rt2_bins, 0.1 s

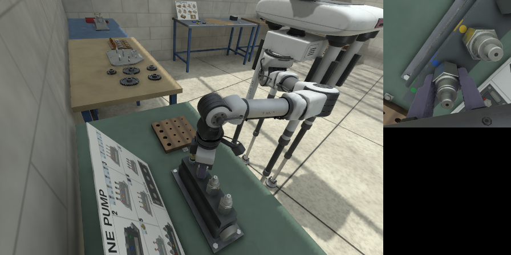R 801 193 136, 0 0 -100, 72 69 0, 32. Base. Camera 1063 439 596, -49 -60 -64, -81 58 8

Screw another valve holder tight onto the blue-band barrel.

0 128 128 128 128 128 87 209 128 128 128
